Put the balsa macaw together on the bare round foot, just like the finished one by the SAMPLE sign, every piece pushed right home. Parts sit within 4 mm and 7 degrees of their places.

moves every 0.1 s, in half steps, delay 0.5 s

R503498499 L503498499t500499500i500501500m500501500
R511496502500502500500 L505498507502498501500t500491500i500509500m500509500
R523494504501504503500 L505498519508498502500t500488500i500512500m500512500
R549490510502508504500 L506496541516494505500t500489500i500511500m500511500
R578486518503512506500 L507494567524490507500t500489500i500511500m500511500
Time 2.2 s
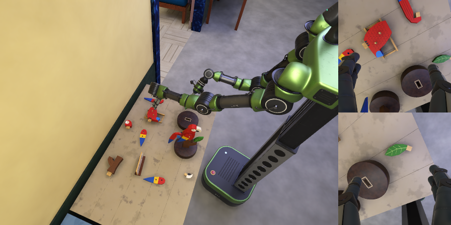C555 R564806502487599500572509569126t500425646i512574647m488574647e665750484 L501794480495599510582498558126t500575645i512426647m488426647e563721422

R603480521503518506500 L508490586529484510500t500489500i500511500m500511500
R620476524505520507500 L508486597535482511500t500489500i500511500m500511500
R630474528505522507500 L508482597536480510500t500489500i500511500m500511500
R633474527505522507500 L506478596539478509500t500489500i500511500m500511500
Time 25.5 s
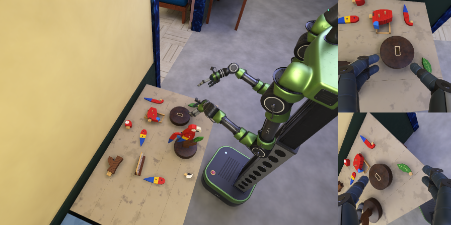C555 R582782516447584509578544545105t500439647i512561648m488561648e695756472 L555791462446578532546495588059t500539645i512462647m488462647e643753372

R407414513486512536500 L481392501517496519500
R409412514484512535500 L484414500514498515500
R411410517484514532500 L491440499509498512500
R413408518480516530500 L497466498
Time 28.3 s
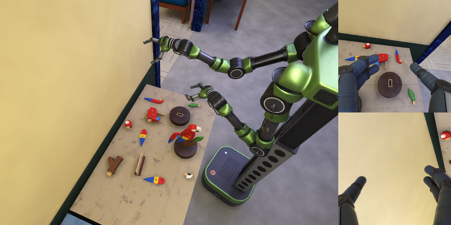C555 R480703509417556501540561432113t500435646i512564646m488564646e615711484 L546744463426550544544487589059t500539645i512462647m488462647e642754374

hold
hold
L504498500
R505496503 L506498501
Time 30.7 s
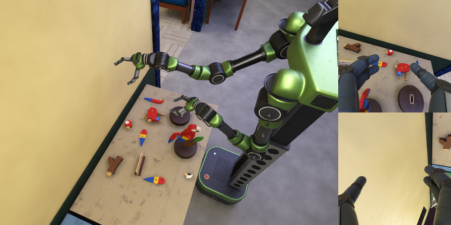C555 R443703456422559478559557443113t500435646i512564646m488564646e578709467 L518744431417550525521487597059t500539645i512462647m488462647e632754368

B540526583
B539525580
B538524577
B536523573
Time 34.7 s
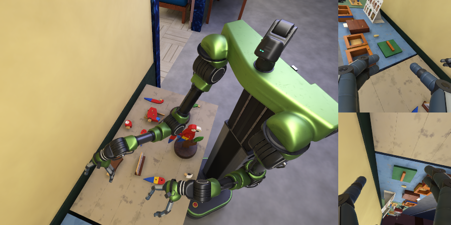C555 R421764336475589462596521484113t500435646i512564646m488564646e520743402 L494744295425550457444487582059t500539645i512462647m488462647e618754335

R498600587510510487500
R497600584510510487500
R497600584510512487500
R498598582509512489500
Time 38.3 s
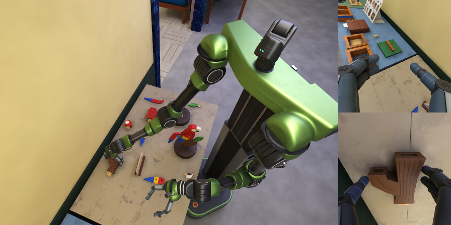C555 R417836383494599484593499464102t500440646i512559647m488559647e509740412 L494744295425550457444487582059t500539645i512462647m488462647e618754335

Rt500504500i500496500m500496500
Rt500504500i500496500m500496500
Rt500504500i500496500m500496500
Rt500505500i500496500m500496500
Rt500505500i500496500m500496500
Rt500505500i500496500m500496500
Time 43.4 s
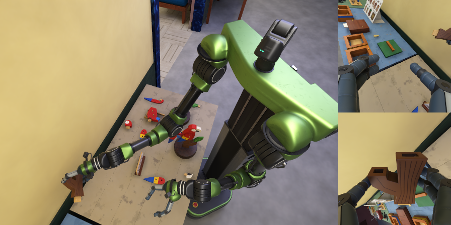C555 R397745322427562471554578532081t500450645i512550647m488547647e515739396 L494744295425550457444487582059t500539645i512462647m488462647e618754335

R524398424506484534500
R528398424506484534500
R530400425507484532500
R533398424507484532500
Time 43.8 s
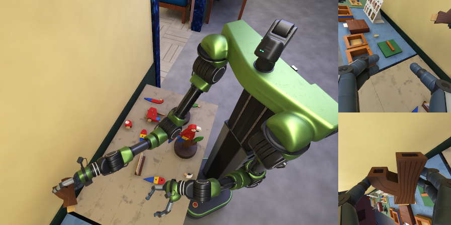C555 R398730310420550466536585539081t500450645i512550647m488547647e513735390 L494744295425550457444487582059t500539645i512462647m488462647e618754335

R534402427507484532500
R537404429507486532500
R540404428505486531500
R541404427504486533500
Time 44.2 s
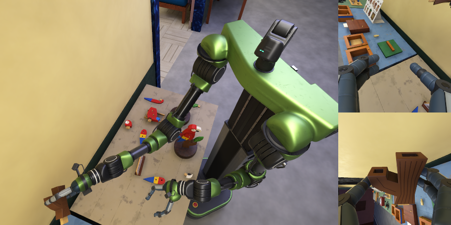C555 R402710294415533459512588546081t500450645i512550647m488547647e512730384 L494744295425550457444487582059t500539645i512462647m488462647e618754335

R545404424506486534500
R546406425506486534500
R548410426507486532500
R546418430508486530500
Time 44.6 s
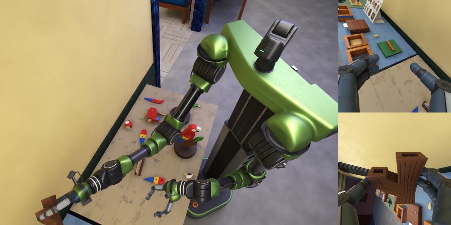C555 R407693280414519452491586550081t500450645i512550647m488547647e510724377 L494744295425550457444487582059t500539645i512462647m488462647e618754335

R538434443507490523500
R529452462504492516500
R517472482
hold
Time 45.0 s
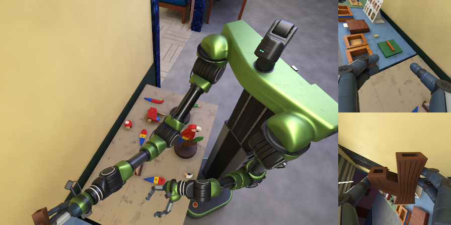C555 R414677267416504446471581551081t500450645i512550647m488547647e509716369 L494744295425550457444487582059t500539645i512462647m488462647e618754335

R503492502
hold
hold
hold
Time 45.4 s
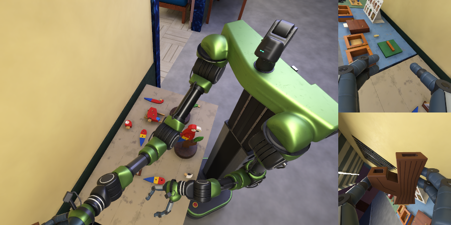C555 R421665255420494441456573552081t500450645i512550647m488547647e508708363 L494744295425550457444487582059t500539645i512462647m488462647e618754335

hold
R503498506
R504498509
hold
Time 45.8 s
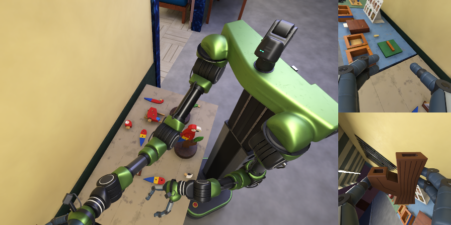C555 R422663254420493440454572552081t500450645i512550647m488547647e508707363 L494744295425550457444487582059t500539645i512462647m488462647e618754335

hold
hold
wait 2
B495499501
B488498501
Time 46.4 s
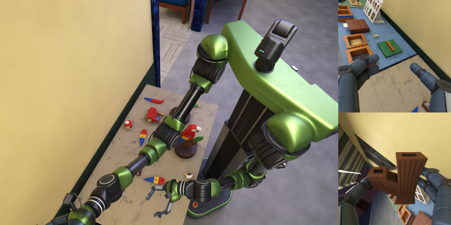C555 R422664254420493440454572552081t500450645i512550647m488547647e508707363 L494744295425550457444487582059t500539645i512462647m488462647e618754335

R507494509501500503500 B480497501
B473496500
B465495500
B459494501
B453492501
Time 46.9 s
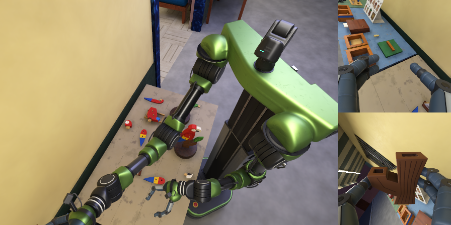C555 R422664254420493440454572552081t500450645i512550647m488547647e509707363 L494744295425550457444487582059t500539645i512462647m488462647e619754335

B448491501
B443491501
B439491502
B435490502
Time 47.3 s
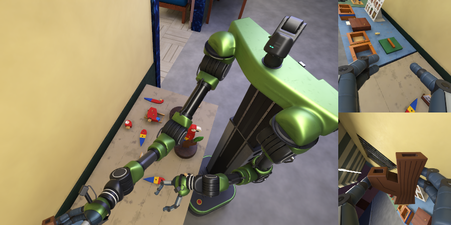C555 R432664260421492440454572552081t500450645i512550647m488547647e519708369 L504744300425550457444487582059t500539645i512462647m488462647e629754341

B432489502
B429489501
B427488501
B426488502
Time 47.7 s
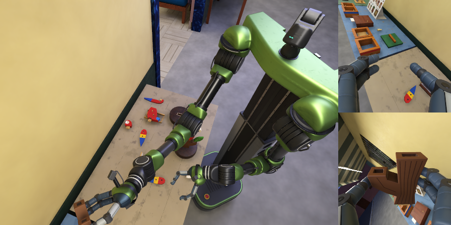C555 R453664273421492440453572552081t500450645i512550647m488547647e537707381 L525744313425550456444487582059t500539645i512462647m488462647e647754353

B426488502
B427489502
B429489501
B431489502
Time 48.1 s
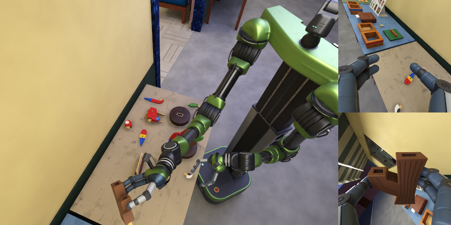C555 R480663288421492439453572552081t500450645i512550647m488547647e561707395 L551744329425550456443487581059t500539645i512462647m488462647e672754368

B433489502
B437490502
B441491501
B446491501
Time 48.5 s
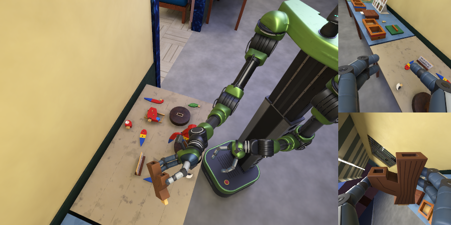C555 R507663304421492439453572551081t500450645i512550647m488547647e588707412 L578743346426550456443487581059t500539645i512462647m488462647e698754385

B451492501
B458493501
B464495501
B470495500
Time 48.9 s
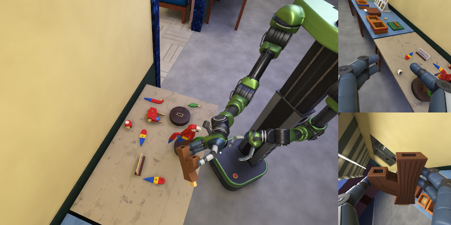C555 R531663319422492438452572551081t500450645i512550647m488547647e612707427 L602743360426550455442487581059t500539645i512462647m488462647e722754401

B477496500
B485498500
B492499501
B498497500
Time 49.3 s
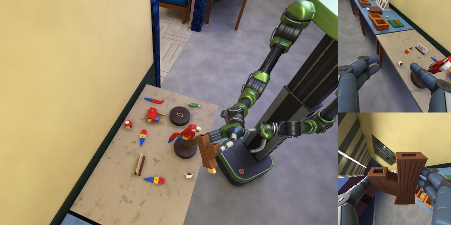C555 R548663330422492438452572551081t500450645i512550647m488547647e630707439 L619743371426550455442487581059t500539645i512462647m488462647e740754413

B502489500
B504479500
R497496512498500499500 B505468500
B507458499
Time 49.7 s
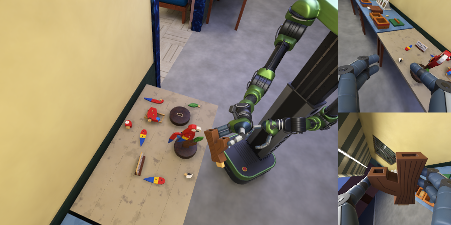C555 R556663335422492438452572551081t500450645i512550647m488547647e638707444 L626743376426550455442487581059t500539645i512462647m488462647e749754418

B508449499
R501494514 B509442499
B510437499
B511434499
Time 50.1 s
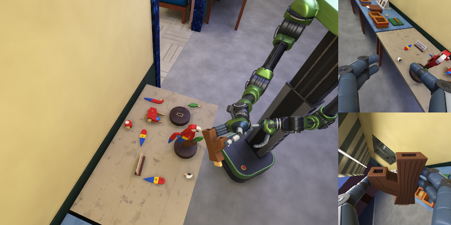C555 R554664335422492438452571551081t500450645i512550647m488547647e636707448 L624744378426550455442486580059t500539645i512462647m488462647e747754422

B511432500
B511432500
B511433499
B510437499
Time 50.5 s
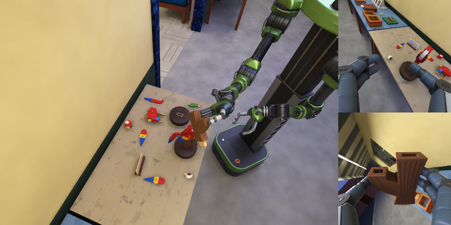C555 R539663359422492438453572551081t500450645i512550647m488547647e625708466 L610743400426550455443487581059t500539645i512462647m488462647e736754439

B509442499
B508449499
B507456499
B505466500
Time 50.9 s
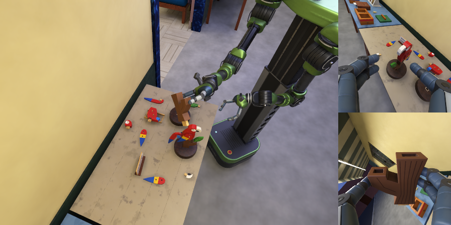C555 R523663382422492438453572551081t500450645i512550647m488547647e609707490 L594744424426550455442487581059t500539645i512462647m488462647e720754463

B504476500
B502488500
hold
hold
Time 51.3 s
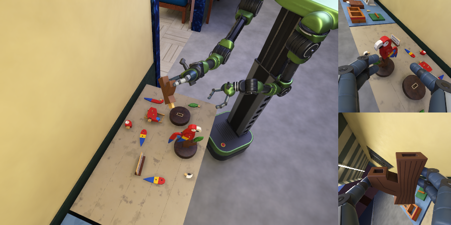C555 R509663404421492439453572551081t500450645i512550647m488547647e595707511 L580743445426550455443487581059t500539645i512462647m488462647e706754484

hold
hold
hold
hold
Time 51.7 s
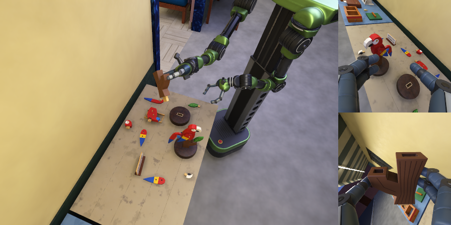C555 R504663412422492439453572551081t500450645i512550647m488547647e589707520 L575743453426550455443487581059t500539645i512462647m488462647e700754494

hold
hold
hold
R508510510502498501500
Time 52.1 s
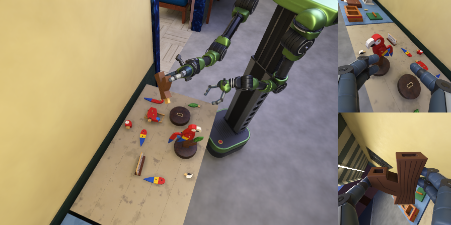C555 R506663409422492439453572551081t500450645i512550647m488547647e589707520 L577744451426550456443487581059t500539645i512462647m488462647e700754494

R509524519504496505500
R515554537508494507500
R521576552512490512500
R526596562515488514500
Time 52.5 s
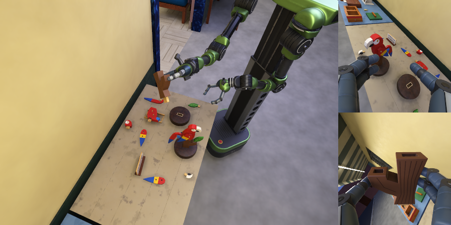C555 R505663411421492439453572551081t500450645i512550647m488547647e589707520 L576744452426550455443487581059t500539645i512462647m488462647e700754494

R532604565517488515500
R534610564518486513500
R536610565518486513500
R536612565518486513500
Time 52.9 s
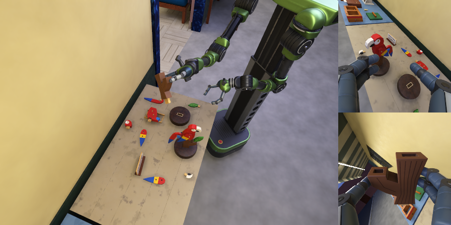C555 R506667412423492437451570552081t500450645i512550647m488547647e590711523 L576744451426550456443487581059t500539645i512462647m488462647e700754494

R533612566519486516500
R533612566519486516500
R532610565519486516500
R534610564517486515500
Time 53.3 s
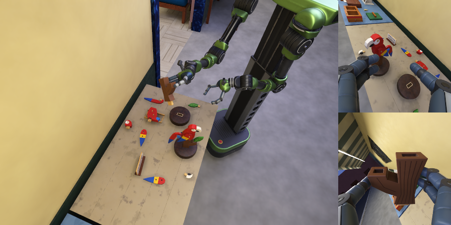C555 R512687424429493430441559554081t500450645i512550647m488547647e594726534 L576744452426550456443487581059t500539645i512462647m488462647e700754494

R533610563517486515500
R534610564517486515500
R533610563518486513500
R533610563518486513500
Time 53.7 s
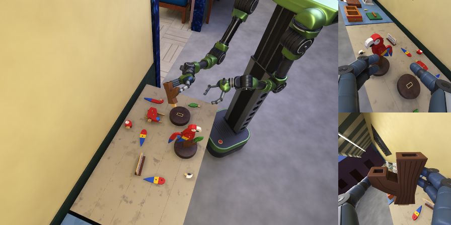C555 R518707434435495424431547555081t500450645i512550647m488547647e599737546 L576744451426550456443487581059t500539645i512462647m488462647e700754494

R533610563520486514500
R534610564519486516500
R535610562519486516500
R534610561517486515500
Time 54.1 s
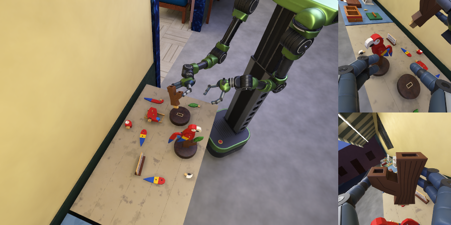C555 R523726445442498418423535553081t500450645i512550647m488547647e605744556 L576744452426550456443487581059t500539645i512462647m488462647e700754494

R534610561518486513500
R533612563518486513500
R534610564520486514500
R535610562520486514500
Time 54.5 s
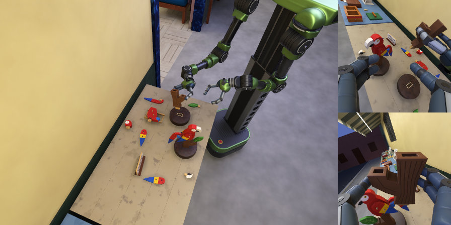C555 R529746456449502414416523550081t500450645i512550647m488547647e610749565 L576744452426550456443487581059t500539645i512462647m488462647e700754494

R534610561520486514500
R534610561518486513500
R531608558518486513500
R528598547515488511500
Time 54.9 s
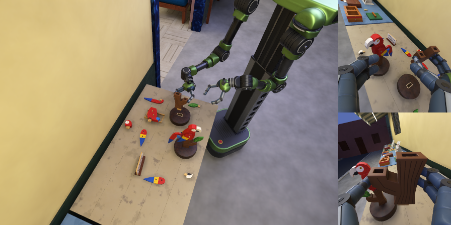C555 R534763465455507411412512546081t500450645i512550647m488547647e614751571 L576744452426550455443487581059t500539645i512462647m488462647e700754494

R521586531511492509500
R510570511508496507500
R502556497505498503500
R500538488
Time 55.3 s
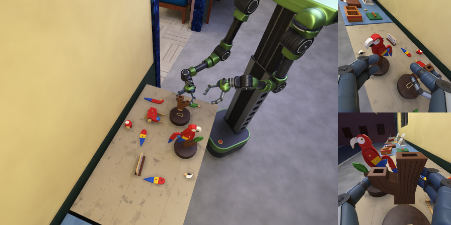C555 R540785477462514408407498538081t500450645i512550647m488547647e617753575 L576744452426550455443487581059t500539645i512462647m488462647e700754494

R499524490
R500512496
R501504498
hold
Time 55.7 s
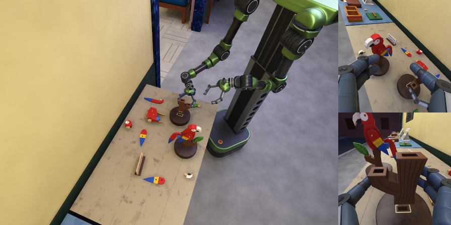C555 R543798481466517408406491533081t500450645i512550647m488547647e616752576 L576744452426550455443487581059t500539645i512462647m488462647e700754493

hold
hold
hold
hold
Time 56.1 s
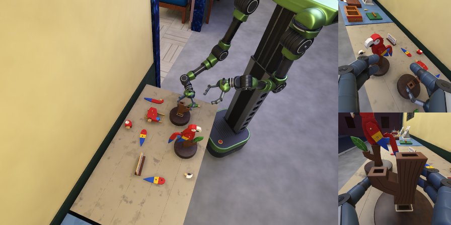C555 R543804480466518408406491533081t500450645i512550647m488547647e612751573 L576744452426550455443487581059t500539645i512462647m488462647e700754493

R500498500
hold
R500498500
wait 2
R500504504
R499506506
R499510506
R500510504
R501508503
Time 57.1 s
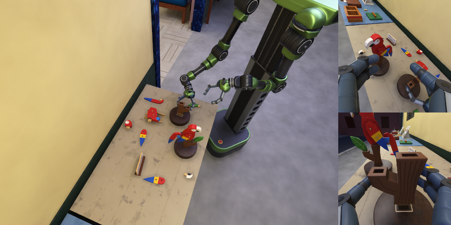C555 R543804479466518408406491533081t500450645i512550647m488547647e612751573 L576744452426550455443487581059t500539645i512462647m488462647e700754494

R501506503
R502506501
R502506501
R502508501
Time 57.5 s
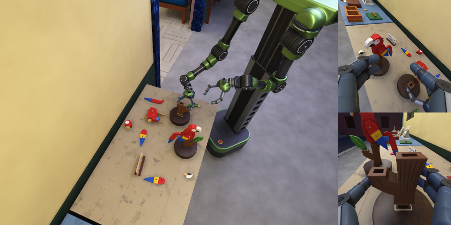C555 R542806480466518408406491533081t500450645i512550647m488547647e611751573 L576744452426550455443487581059t500539645i512462647m488462647e700754494

R502508501
hold
hold
hold
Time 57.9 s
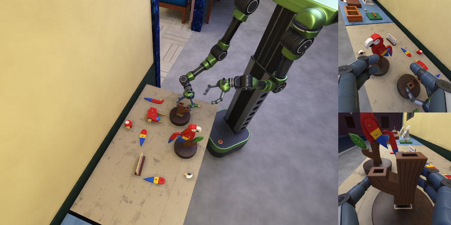C555 R542807480466518408406491533081t500450645i512550647m488547647e610750572 L576744452426550455443487581059t500539645i512462647m488462647e700754494

hold
R502504501
R502512501
R502516501
